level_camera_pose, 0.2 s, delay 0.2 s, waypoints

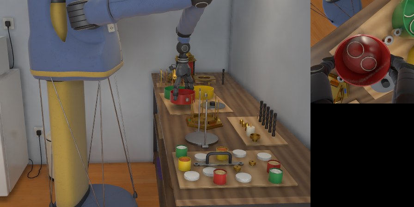R 156 585 2136, 1 100 1, 54 -1 84, 135, tips 0 -79 178, 15 78 179, -15 79 179. Base. Camera 677, 0 29 96, 100 0 0
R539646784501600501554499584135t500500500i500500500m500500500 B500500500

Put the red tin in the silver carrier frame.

R539631784500600500554499584121t500530503i500474503m500474503
